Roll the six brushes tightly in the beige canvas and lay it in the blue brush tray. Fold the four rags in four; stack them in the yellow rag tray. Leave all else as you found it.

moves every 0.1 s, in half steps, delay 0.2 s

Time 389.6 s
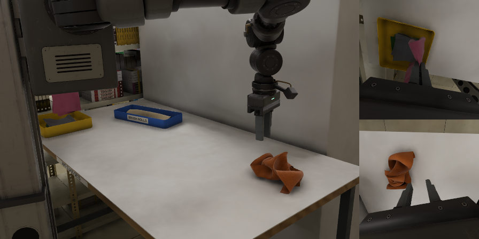C517 R557588486500600500437500422034e550489433 L365579648500600500559500420003e346479598

L467500536
L460502543
L458502547
L458502547
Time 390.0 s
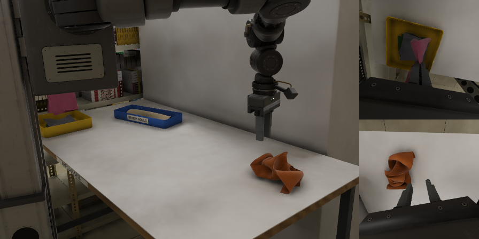C517 R557588486500600500437500422034e550489433 L358579654500600500559500420003e348479601

L465500540
L475500527
L483502518
L485504514
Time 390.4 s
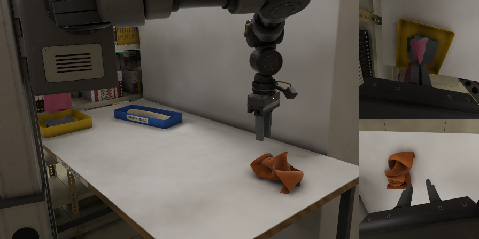C517 R557588486500600500438500422034e550489433 L351580663500600500559500420003e354481607

L488506514
L485508517
L485510519
L485512519
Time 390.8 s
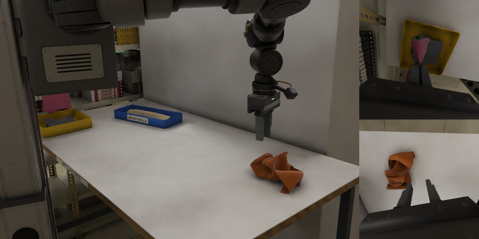C517 R557588486500600500437500422034e550489433 L347580666500600500559500420003e357483610

L488514517502500503500
L490518513505500504500
L493516508505500504500
L494514505
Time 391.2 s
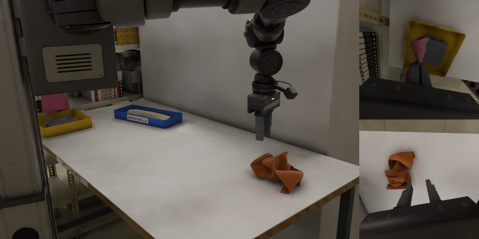C517 R557588486500600500437500422034e550489433 L345583670499600500559501420003e361486613

hold
hold
hold
hold
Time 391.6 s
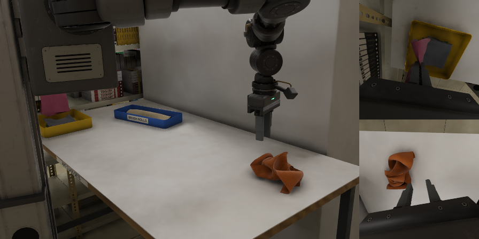C517 R557588486500600500437500422034e550489433 L344586671498600503559503420003e362488614

hold
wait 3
L498510501
L497520502
L500526500501500502500
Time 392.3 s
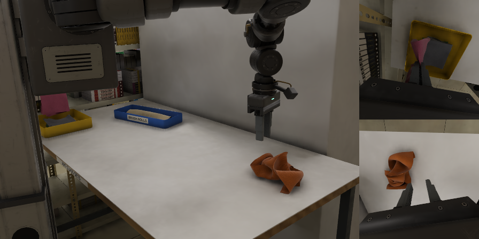C517 R557588486500600500437500422034e550489433 L344586671498600503559503420003e362488614

L505526494504500502500e486514488
L512524486505500504500e474506482
L514522479505500504500e468504479
L518522474505500504500
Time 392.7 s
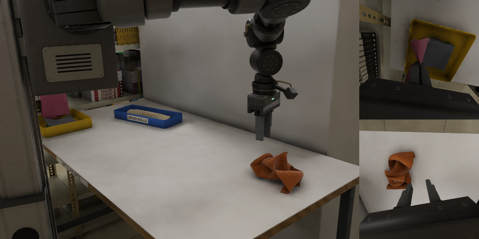C517 R557588486500600500437500422034e550489433 L344590671497600503559505420003e362491614

L519522472506500505500
L522524470509500505500
L523526467512500509500
L524528466515500509500
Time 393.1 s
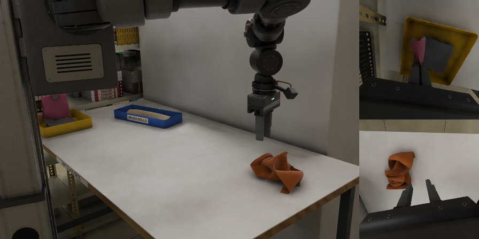C517 R557588486500600500437500422034e550489433 L347595666493599508559510420003e354491607

L524530466516500511500
L524532469517500512500
L524534469515500513500
L524536469515500513500e487520487
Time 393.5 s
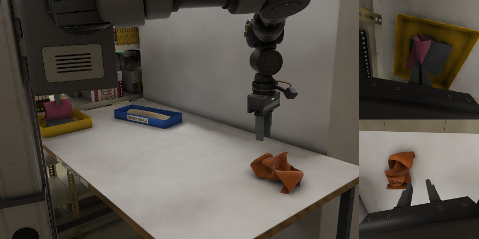C517 R557588486500600500437500422034e550489433 L352601660487598518558522422003e348493602

L521536471516500511500e491526489
L521536471516500511500e494528492
L519532475513500510500e499524498
L519532475512500509500
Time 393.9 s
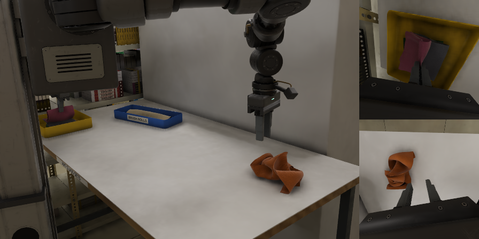C517 R557588486500600500437500422034e550489433 L356608654480594527556534424003e347496600

L517528479512500509500
L514526482511500507500
L510520487508502507500e500524497
L504516489506500505500e491530485
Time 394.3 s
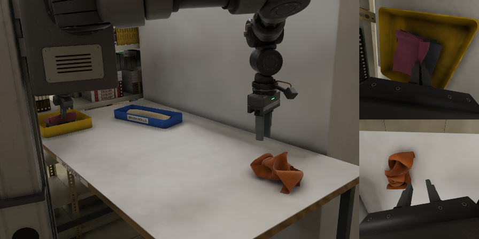C517 R557588486500600500438500422034e550489433 L359614650474590535554544428003e347501600

L504512492505500504500e485538474
Le488528479
L500502497501500502500
hold
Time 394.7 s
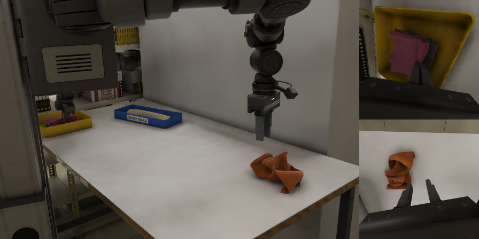C517 R557588486500600500437500422034e550489433 L361617648471587540552549430003e346507598

hold
hold
L500498500500500500511
Le494506492
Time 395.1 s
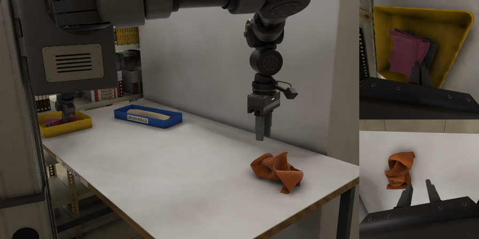C517 R557588486500600500437500422034e550489433 L361618647470587540551550430003e345508597

hold
hold
hold
hold
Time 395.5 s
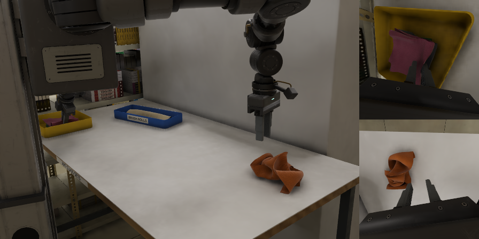C517 R557588486500600500438500422034e550489433 L361618647470587540551550430014e345509596

L503500498500500500508
L505498496
L505494494500500500504
L507492489499500498500
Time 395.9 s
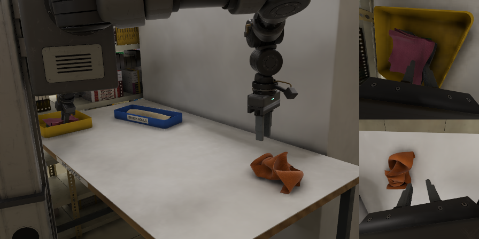C517 R557588486500600500437500422034e550489433 L361618647470587540551550430022e345509596

L509486485495500496500e491492492
L511480484494500495500
L512474483492500493504
L512466483489500493500
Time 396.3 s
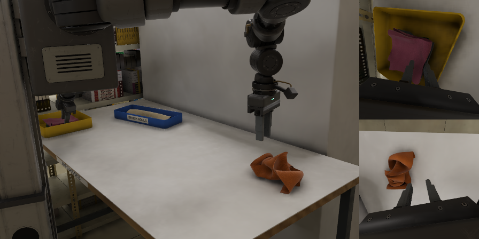C517 R557588486500600500437500422034e550489433 L363615645471588538552548429026e344508595

L512458483487500490500
L512450483484500489500
L512444480483500488505e486460488
L515438481483500488500
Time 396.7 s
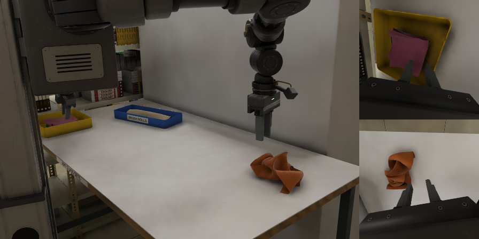C517 R557588486500600500437500422034e550489433 L365608642477592532555539426030e342503594

L512450483488500491500
L507472489494500495500
hold
hold
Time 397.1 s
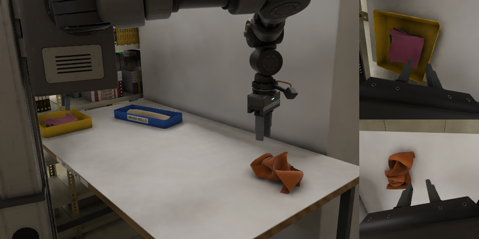C517 R557588486500600500438500422034e550489433 L368598638483596523557528423035e340495593

hold
hold
hold
L524496489496496498500
L551494478492490493500
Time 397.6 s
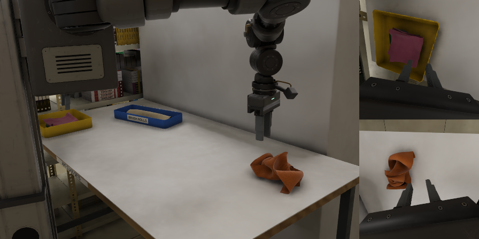C517 R557588486500600500437500422034e550489433 L368598638484596522557528423035e340494592

L581490467489484489500e529504534
L597488458485482487500e532508538
L605486456485480487500e536512543
L606486453483480485500
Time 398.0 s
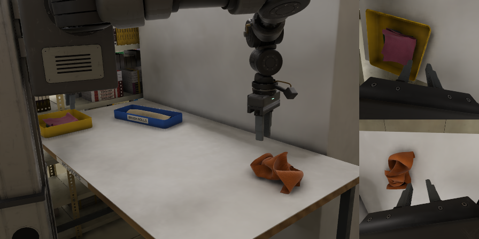C517 R557588486500600500437500422034e550489433 L376597634487598517562522425035e343494596

L606486453483480485500
L606488453483480485500
L604490452489478489500
L603492450495476494500e563508552
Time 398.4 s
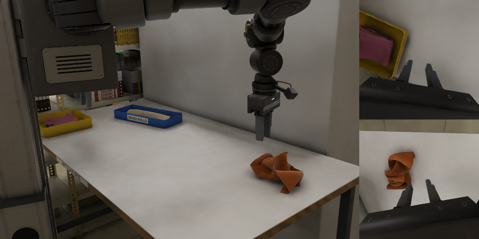C517 R557588486500600500438500422034e550489433 L397594626495600505573508433035e351496604

L601494447498474497500e580506557
R500500500500498500500 L601496447499474498500e596502562
R507500502502492499500 L599496448500474500500e609500562
R512500506500482497500 L599496448500472500500
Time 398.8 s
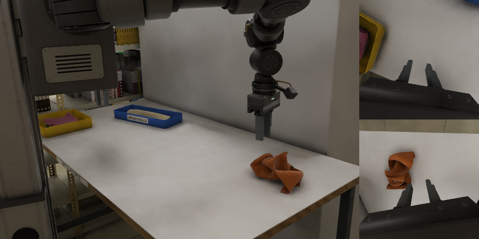C517 R557588486500600500437500422034e550489433 L418592616500600500583500445035e363497615

R519500508502472496500 L600494450500472500500
R523500510502466496497 L598496447500472500500
R526500510502464496500 L598496447500474500500
R526500510501462494500 L600496446500474500500
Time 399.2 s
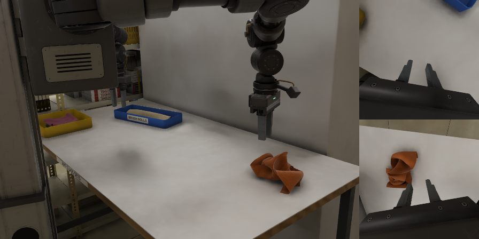C517 R559588487501600501446501416034e550489434 L437592606500600500592500461035e387496626

R524500512502462493500 L601496447499474498500
R524500514502462493500 L599496448499472498500
R525502516502462493500 L598496447500472500500
R523506517501462494500e495492519 L598498444498474501500
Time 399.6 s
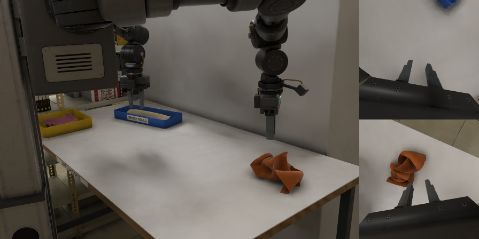C517 R564588489504600502469504405031e549488436 L456591595500600500597500477035e416495631

R522508516501462494497 L596502438496474498500e626494470
R521508517501462494500 L592504436495476496500e606498471
R519508518499462493500 L591504432492476496500e599504464
R518508519499462493500 L590506433492476496500e591510460
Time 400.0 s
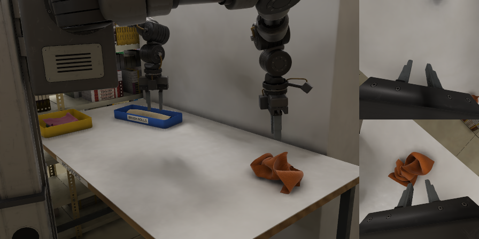C517 R568589493507600505495505400030e548486439 L476591584500600499600500495035e443494627

R518512519499464493500 L591508432492476496500e587510458
R519512521499464493500e495516516 L590508433493476498500
R520512522499462493500e497518515 L590506430492478496500
R520514522499462493497e495520516 L590506430492478496500
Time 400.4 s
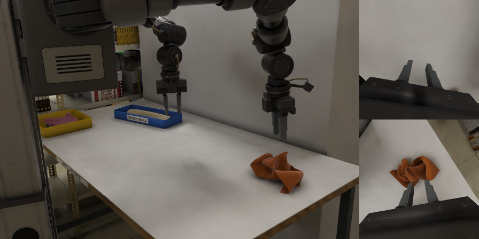C517 R572591496510599507521504402028e547487443 L494592571503600495599498512035e462496620

R519514521499462493500e495518516 L590508430492476496500
R516512521498464494500e496522518 L588508431493476498500
R513510517498470494500 L590506430494476495500
R510508513499480496500 L587506433494478495500
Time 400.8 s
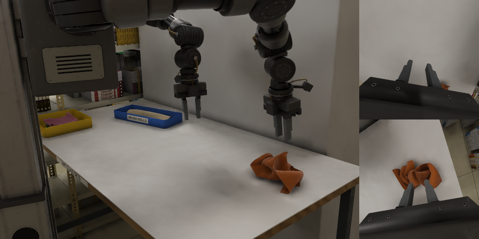C517 R576594501513599509546502411025e546491447 L511594557505599490596498528035e477498609

R505504506500490497500 L571506445495482496500
L549504462496488498500
L525500480
L509500493499496498500
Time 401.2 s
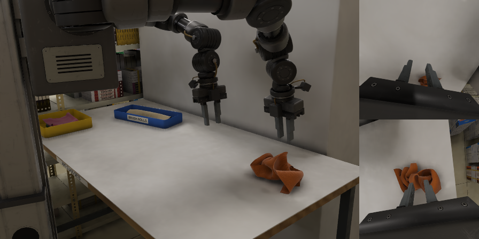C517 R578595503514599510559500419025e545493449 L528595544509599487591497542035e488501598

hold
hold
hold
R497506500492500496500e492512516
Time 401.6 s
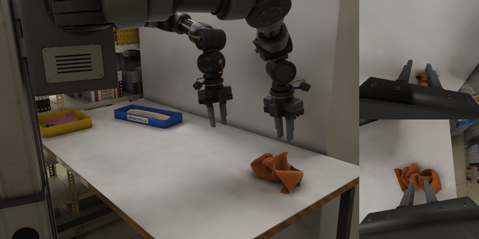C517 R578595503514598510559500419025e545493449 L531595542510599486589497545035e490502595

R496514501484500492497
R490524503476500488500e471538558 L498500501
R488528504471500485500e460546572
R484532502467502483496e445554583
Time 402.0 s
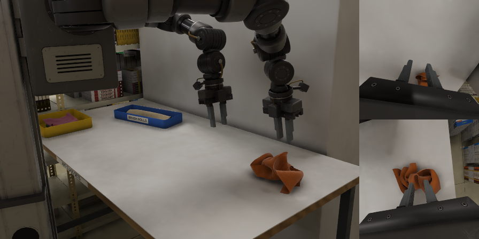C517 R578597503517598504559493420025e542497455 L532595541510599486589497545035e490502595

R487528503467502483500e433558590
R488522501473502485500e439556575
R490516500479500489500e444546556
R496512498e466532531
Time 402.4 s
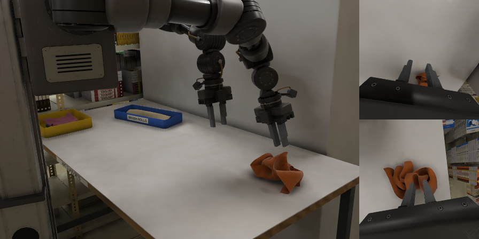C517 R575603504527595483556470423021e531508471 L531595542510599486589497545035e490502595

R500512497e483522513
R506514495
R506516495
R506518495
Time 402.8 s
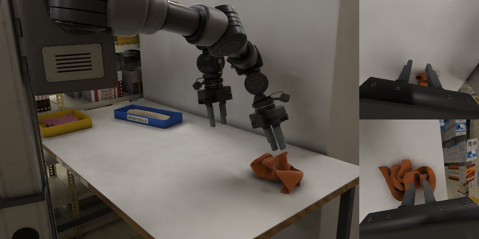C517 R574605504530592476555463425021e527512474 L531595542510598486589497545035e490502595

R505518496
R505518496
R506518495
R508520494
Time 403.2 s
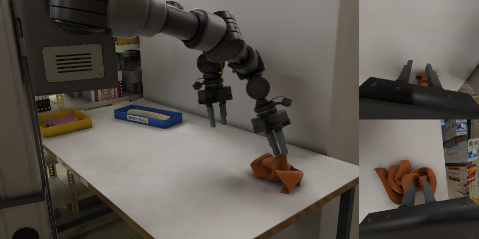C517 R576609503530592477555463425021e525516475 L531595542510599486589497545035e490502595

R506518495
R505516496
R503508498
R500504500500500500497
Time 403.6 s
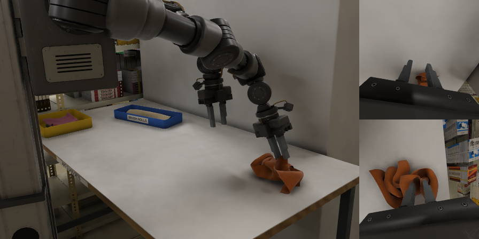C517 R577613502530592477555463425021e522520476 L531595542510599486589497545035e490502595

R502500499500500500496
R500500500
R502500499500500500503
R500500500
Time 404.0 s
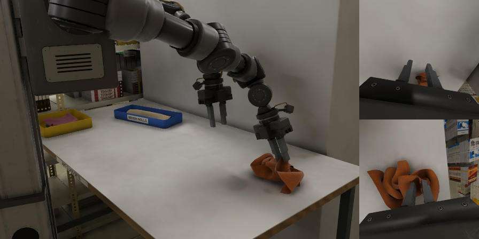C517 R577614502530592477555463425017e520522477 L531595542510599486589497545035e490502595

hold
hold
hold
hold
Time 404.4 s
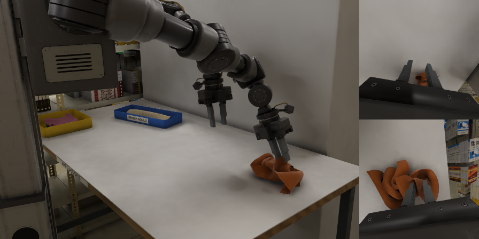C517 R577614502530592476555463425020e520522477 L531595542510599486589497545035e490502595

R502502499500500500495
R502504499500500500480
hold
R500502500
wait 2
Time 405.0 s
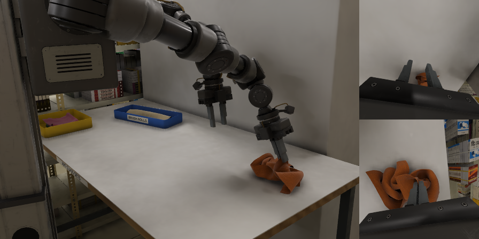C517 R578614502530592477555463425002e519524478 L531595542510599486589497545035e490502595

hold
R499500498
R498496497501502502500
R496488495504502502500
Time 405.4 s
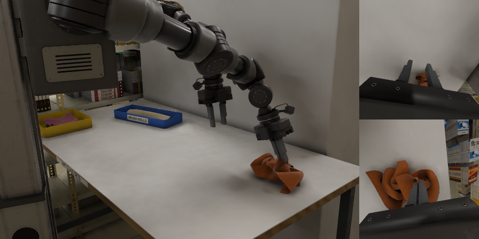C517 R578614502530592476555463425002e519524478 L531595542510599486589497545035e490502595

R495480496507504502500
R493470498508504504500
R490470497509504505500
R490468497508502504500
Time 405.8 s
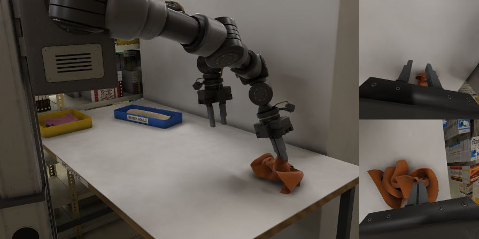C517 R577612501529593479554466423002e525519473 L531595542510599486589497545035e490502595

R490470497509502505500
R492470499508504507500
R493476498506504505500
R494484499
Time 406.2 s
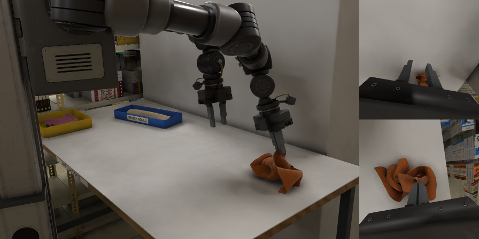C517 R575606501526595484554472421002e534511465 L531595542510598486589497545035e490502595

R498490497
R499496498501500502500
hold
hold
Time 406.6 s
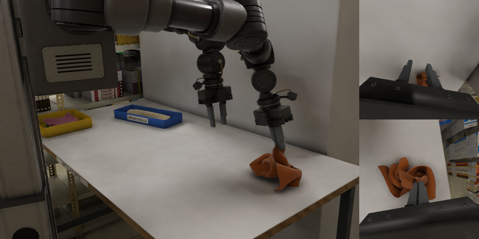C517 R574603500524596485553474419002e537507462 L531595542510599486589497545035e490502595

R500500500
hold
R498494501502502499500 L494496502497500500500
R497484500503506500500 L485492504495498496500
R496470498507510502500 L475486507489496493500
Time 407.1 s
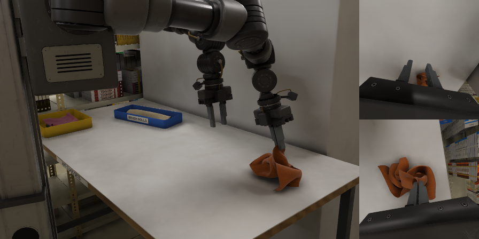C517 R574603500523596486553475419002e537507462 L531595542510598486589497545035e490502595

R494458499508512504500 L465482507484494489500
R493450498511514504500 L461478508480492490500
R492448499511514504500 L459478509480492490500
R492448499511514504500 L459478509480492490500
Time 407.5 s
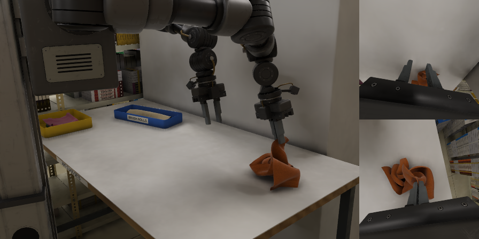C517 R574597500522597488548479415002e540504458 L526593543516596479588496548035e484503602

R490450497509514505500e515458473 L459478506480492490500
R490452497509518505500e511452479 L460480503479492489500
R490452497509522505500e511450479 L460478501476490486500
R488452494509528505500e508452478 L459478496472492484500e406514548
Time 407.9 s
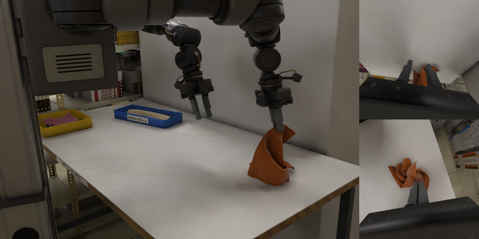C517 R572587500518598493540487409002e544497452 L518588545523592467585498553035e470504614

R486452495509532505500e507454477 L461476489469494483500e403518542
R486448495512536506500e506450478 L464476480467496480500e403526532
R485454494511538507500e506454475 L468480472466498479500e410534524
R484452492511538507500e505458474 L476482473470498480500
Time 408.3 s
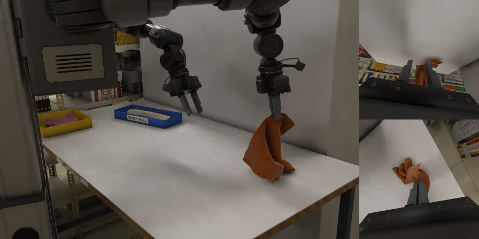C517 R569577500514599497522494403002e545487448 L511584543535581452582499558035e453507623

R482454493511536507500e505466474 L484484479478498484500
R482454493511538507500e504462469 L490490487484498489500
R479456493511538507500e504466469
R475458494509538505500e502466473
